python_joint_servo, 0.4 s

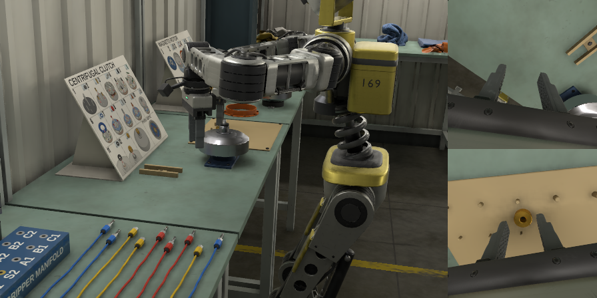R joints 71 61 -82 104 -101 84 -147, 426 -291 38, 0 1 -100, 18 -98 -1, 44. L joints 98 71 -95 129 -86 90 -89, 333 261 136, 0 0 -100, 54 -84 0, 50. Torso joints 430. Base. Camera -89 1574 560, 25 -92 -31, -96 -27 3
right.servo_j([1.242, 1.065, -1.428, 1.819, -1.756, 1.466, -2.572])
right.gripper.move(0.044)
left.servo_j([1.709, 1.232, -1.663, 2.259, -1.508, 1.575, -1.545])
left.gripper.move(0.050)
torso.move(0.430)
base.move(0.000, 0.000, 0.000)

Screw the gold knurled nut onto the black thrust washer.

right.servo_j([1.236, 1.067, -1.429, 1.818, -1.760, 1.459, -2.568])
